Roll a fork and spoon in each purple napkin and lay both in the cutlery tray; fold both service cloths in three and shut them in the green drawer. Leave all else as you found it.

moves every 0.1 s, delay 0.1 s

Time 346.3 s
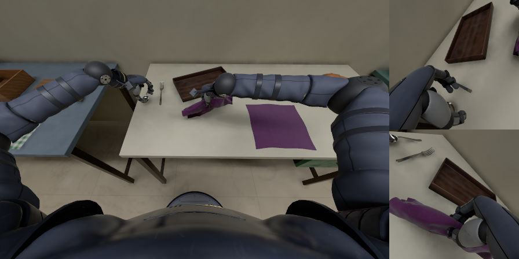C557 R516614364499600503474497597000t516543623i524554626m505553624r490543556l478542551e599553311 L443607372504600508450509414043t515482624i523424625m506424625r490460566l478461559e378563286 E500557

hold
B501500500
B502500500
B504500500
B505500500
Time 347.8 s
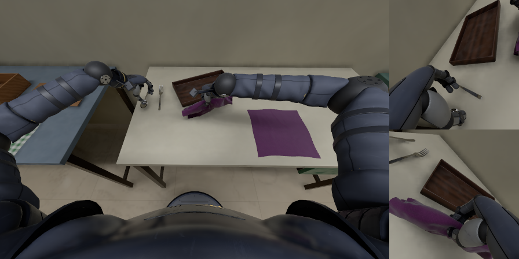C557 R516613364499600503474497597000t516543623i524554626m505553624r490543556l478542551e599553311 L443607372504600508450509414043t515482624i523424625m506424625r490460566l478461559e378563286 E500557

B508500500
B506500500
B505500500
B504500500
hold
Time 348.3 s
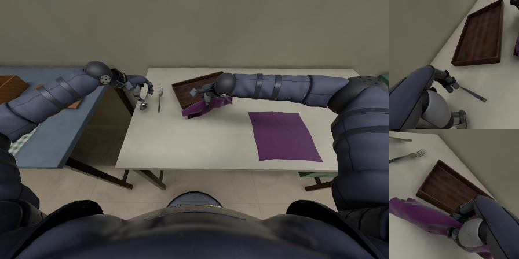C557 R516613364499600503474497597000t516543623i524554626m505553624r490543556l478542551e599553311 L443607372504600508450509414043t515482624i523424625m506424625r490460566l478461559e378563286 E500557

B501500500
B501500500
B502500500
B504500500
B506500500
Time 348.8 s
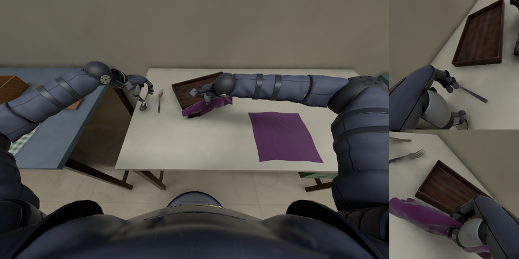C557 R516613365499600503474497597000t516543623i524554626m505553624r490543556l478542551e599553312 L443607372504600508450509414043t515482624i523424625m506424625r490460566l478461559e378563286 E500557

B507500500
B508500500
B508500500
B509500500
B510500500
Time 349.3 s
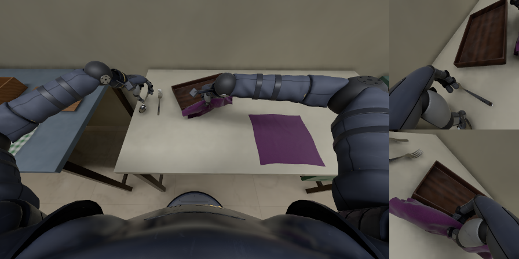C557 R516613364499600503474497597000t516543623i524554626m505553624r490543556l478542551e599553311 L443607372504600508450509414043t515482624i523424625m506424625r490460566l478461559e378563286 E500557

B510500500
B510500500
B510500500
B509500500
B508500500
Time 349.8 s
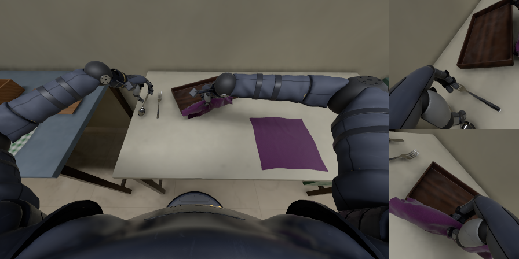C557 R516613364499600503474497597000t516543623i524554626m505553624r490543556l478542551e599553311 L443607372504600508450509414043t515482624i523424625m506424625r490460566l478461559e378563286 E500557

B507500500
B505500500
B504500500
hold
B501500500
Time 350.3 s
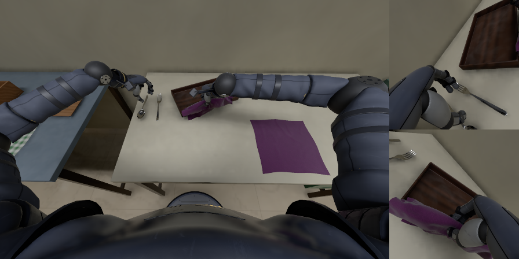C557 R516613364499600503474497597000t516543623i524554626m505553624r490543556l478542551e599553311 L443607372504600508450509414043t515482624i523424625m506424625r490460566l478461559e378563286 E500557

B502500500
B504500500
B506500500
B508500500
B509500500
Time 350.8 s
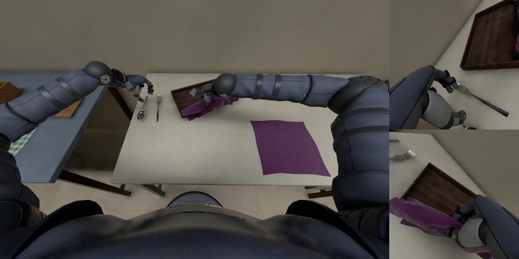C557 R516613365499600503474497597000t516543623i524554626m505553624r490543556l478542551e599553312 L443607372504600508450509414043t515482624i523424625m506424625r490460566l478461559e378563286 E500557

B508500500
B507500500
B505500500
hold
hold
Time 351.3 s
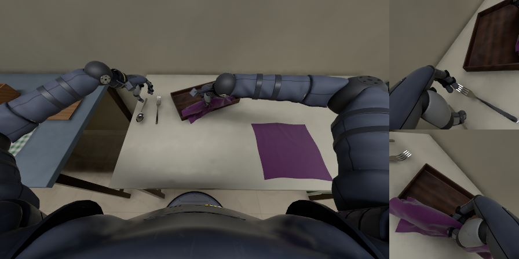C557 R516614364499600503474497597000t516543623i524554626m505553624r490543556l478542551e599553311 L443607372504600508450509414043t515482624i523424625m506424625r490460566l478461559e378563286 E500557

hold
R501500508500499500500
R502501517500497500500
R503501519500496500500
R503501519500497500500
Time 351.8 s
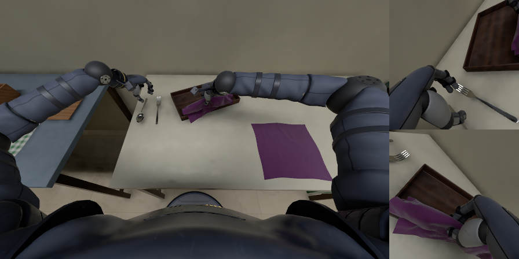C557 R517614368499600503472497596000t516543623i524554626m505553624r490543556l478542551e598553312 L443607372504600508450509414043t515482624i523424625m506424625r490460566l478461559e378563286 E500557

R503501519501497500500
R502501518501497500500
R503501519500497500500
R503501519500497500500
R502501519500497500500e494497503
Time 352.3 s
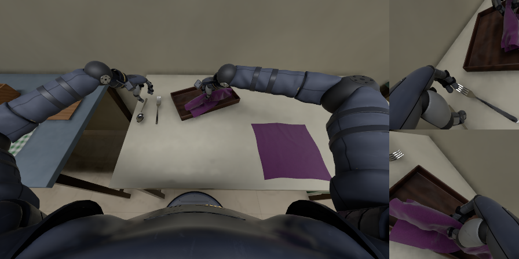C557 R518615379499600503467497594000t516543623i524554626m505553624r490543556l478542551e596554313 L443607372504600508450509414043t515482624i523424625m506424625r490460566l478461559e378563286 E500557

R502500517501497500500
R502499510501498500500
hold
R500499500
hold
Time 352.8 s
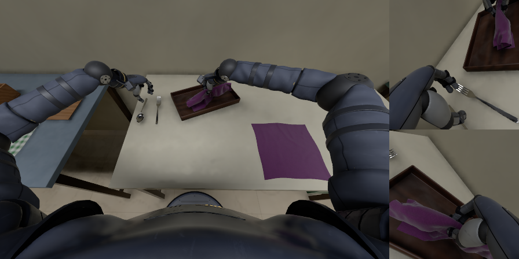C557 R519615386499600503462496593000t516543623i524554626m505553624r490543556l478542551e593553314 L443607372504600508450509414043t515482624i523424625m506424625r490460566l478461559e378563286 E500557

hold
hold
hold
hold
hold
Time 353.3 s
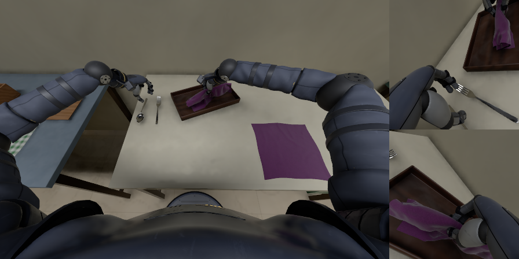C557 R519615386499600504463496593000t516543623i524554626m505553624r490543556l478542551e593553314 L443607372504600508450509414043t515482624i523424625m506424625r490460566l478461559e378563286 E500557

hold
hold
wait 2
R500505500499500502500
R500511500498500504500
R501513500498500504500
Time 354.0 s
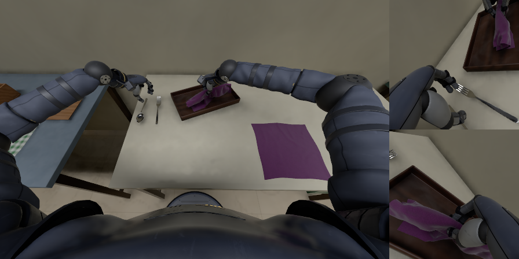C557 R519617386497600502463497593000t516543623i524554626m505553624r490543556l478542551e593554314 L443607372504600508450509414043t515482624i523424625m506424625r490460566l478461559e378563286 E500557

R500511500499500504500
R499509500499500504500
R499509500499500504500
R499508501499500504500
R499508500498500503500
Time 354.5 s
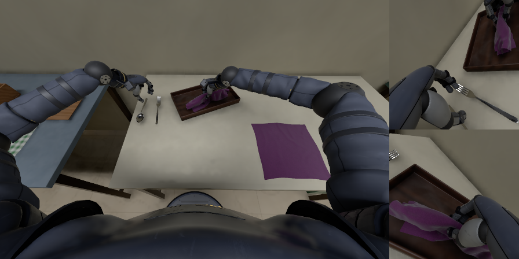C557 R518623386489599500463496593000t516543623i524554626m505553624r490543556l478542551e594559313 L443607372504600508450509414043t515482624i523424625m506424625r490460566l478461559e378563286 E500557

R499507500498500503500
R499505501499500504500
R498504502
R498504504
R496503508
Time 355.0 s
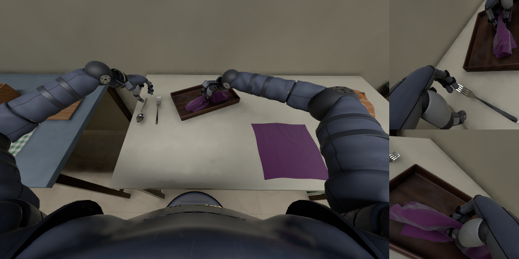C557 R517626387484599498463496593000t516543623i524554626m505553624r490543556l478542551e593562313 L443607372504600508450509414043t515482624i523424625m506424625r490460566l478461559e378563286 E500557

R495502511
R495502513
R495502513e486499506
R495502512
R495501511
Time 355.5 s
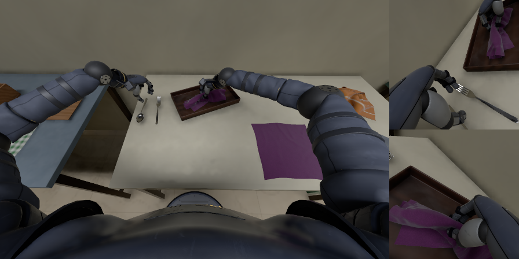C557 R515628393484599498463496593000t516543623i524554626m505553624r490543556l478542551e587563315 L443607372504600508450509414043t515482624i523424625m506424625r490460566l478461559e378563286 E500557

R496502510501500498500
R496502509502500496500
R495502508502500495500
R496501508502500495500
R496501508502500495500
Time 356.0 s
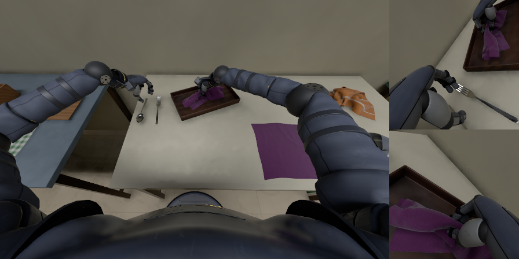C557 R513629399490600500463497593000t516543623i524554626m505553624r490543556l478542551e580563318 L443607372504600508450509414043t515482624i523424625m506424625r490460566l478461559e378563286 E500557

R496502508502500496500
R497502507502500496500
R497502506502500496500
R498501504502500497500
hold
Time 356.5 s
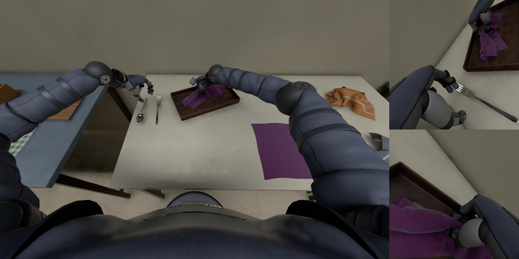C557 R511630403498600503462496593000t516543623i524554626m505553624r490543556l478542551e573563320 L443607372504600508450509414043t515482624i523424625m506424625r490460566l478461559e378563286 E500557

hold
hold
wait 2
Rt502519491i497489495m500492495r500499501l501500501
R500500499t500506497i499498498m500500498r500498503
Rt499491500i500507499m501509500r500499505l501498505
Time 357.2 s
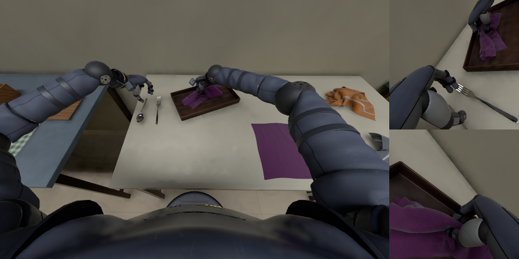C557 R511630403499600504462496592000t516543623i524554625m506553624r490543556l478542551e572563320 L443607372504600508450509414043t515482624i523424625m506424625r490460566l478461559e378563286 E500557

Rt499485501i500510500m501512501r500499505l501498507
Rt499483502i500511501m501512502
Rt500491501i500506501m500505501r500500502l500499504
Ri500501500r500500502l500500502
Rt500501500r500500502
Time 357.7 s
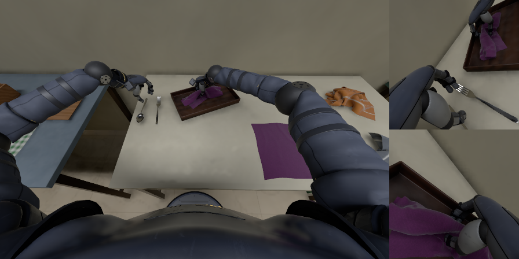C557 R511630403499600504462496593023t515528624i524566626m507566625r490541562l479539558e572563320 L443607372504600508450509414043t515482624i523424625m506424625r490460566l478461559e378563286 E500557

Rr500500502
hold
Rr500499501
R501500499r500499501
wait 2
R500497499t500496500i500504500m500504500
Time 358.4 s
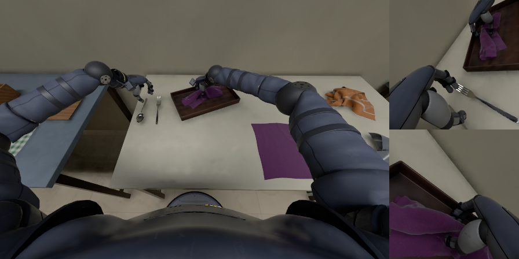C557 R511630403499600504462496593022t515529624i524565625m506566625r490540566l478539560e573563320 L443607372504600508450509414043t515482624i523424625m506424625r490460566l478461559e378563286 E500557

R500493499
R501489500
R501485499
R501481499
R501480500e503486502
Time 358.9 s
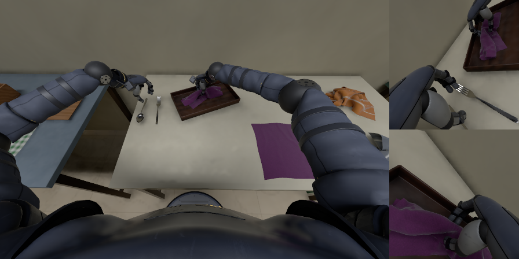C557 R512626402499600504462496593029t515525624i524569625m506569625r490540566l478539560e574561320 L443607372504600508450509414043t515482624i523424625m506424625r490460566l478461559e378563286 E500557

R503482499t500492500i500507500m500507500
R506484497
R512486494t500494500
R519487492501500501500
R526488488
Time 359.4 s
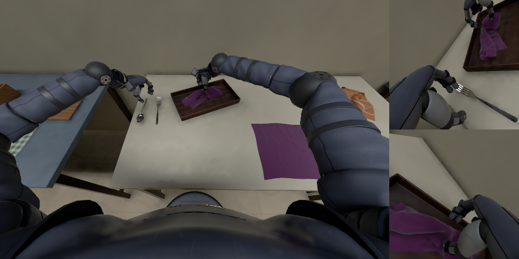C557 R515617401499600504462496593043t515518624i524576625m506576625r490540566l478539560e580555319 L443608372504600508450509414043t515482624i523424625m506424625r490460566l478461559e378563286 E500557

R533489485501500501500
R539490483
R543491481501500500500e541492479
R545492479501500500500e542491475
R546493478e540495472
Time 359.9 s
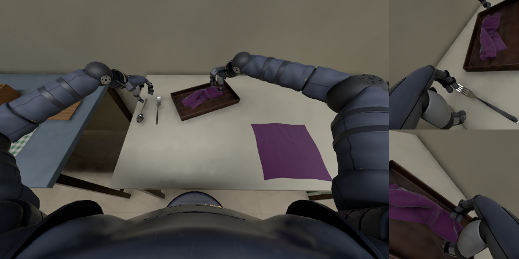C557 R533611392498600507463493592044t515517624i524576625m506576625r490540566l478539560e600552310 L443608372504600508450509414043t515482624i523424625m506424625r490460566l478461559e378564286 E500557

R547495479500500500500e538497470
R547494480501500501500e535494468
R535497483
R516497493
hold
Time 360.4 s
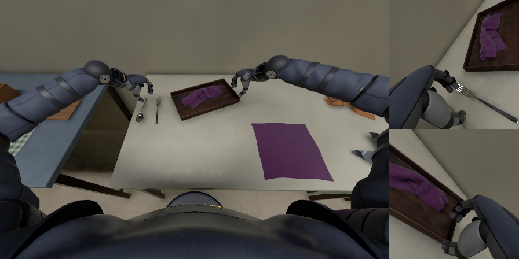C557 R557607381496600509463491592044t515517624i524576625m506576625r490540566l478539560e620548294 L443607372504600508450509414043t515482624i523424625m506424625r490460566l478461559e377563286 E500557

R499500501
hold
B496500500
B486500500
B475500500
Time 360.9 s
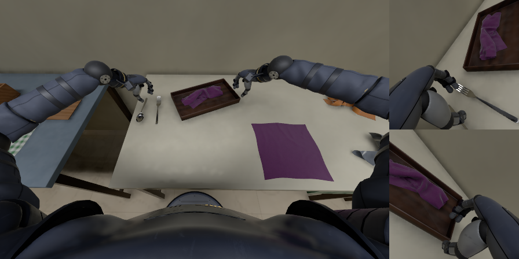C557 R558607380496600508463491592044t515517624i524576625m506576625r490540566l478539560e620548293 L443607372504600507450508414043t515482624i523424625m506424625r490460566l478461559e378563286 E500557

B473500500
B482500500
hold
hold
hold
